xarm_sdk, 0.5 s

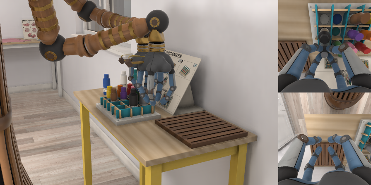R 497 -250 997, -1 0 -100, 66 76 0, 37, tips 0 -28 179, 28 0 179, 0 28 179, -28 0 179. L 569 46 952, 0 1 -100, -76 65 0, 25, tips 0 21 178, 21 0 178, 0 -24 178, -23 0 179. Base. Camera 20 -1302 1351, 35 90 -27, 93 -36 0
right.set_servo_cartesian([496.8, -249.9, 997.2, -179.9, -0.4, 139.1])
right.set_gripper_position(161)
right.move_thumb(0.0, -28.1, 178.6)
right.move_index(28.2, 0.0, 179.0)
right.move_middle(0.3, 28.5, 178.8)
right.move_ring(-27.9, 0.4, 179.2)
left.set_servo_cartesian([568.9, 46.1, 952.3, 179.8, 0.3, -130.8])
left.set_gripper_position(109)
left.move_thumb(0.0, 20.8, 178.3)
left.move_index(21.0, 0.4, 178.2)
left.move_middle(-0.1, -23.9, 178.2)
left.move_ring(-23.1, -0.1, 178.7)
base.move(0.0, 0.0, 0.0)

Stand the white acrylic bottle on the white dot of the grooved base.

right.set_servo_cartesian([496.8, -250.1, 997.4, -179.9, -0.4, 139.1])
right.set_gripper_position(162)
right.move_thumb(0.0, -28.7, 178.8)
right.move_index(28.4, 0.0, 179.1)
right.move_middle(0.3, 28.6, 178.8)
right.move_ring(-27.8, 0.5, 179.2)
left.set_servo_cartesian([572.6, 71.9, 995.1, 179.8, 0.3, -130.8])
left.set_gripper_position(157)
left.move_thumb(0.0, 26.9, 178.3)
left.move_index(28.0, 0.4, 178.2)
left.move_middle(-0.1, -28.0, 178.1)
left.move_ring(-29.1, -0.1, 178.7)
base.move(0.2, 0.0, 0.0)
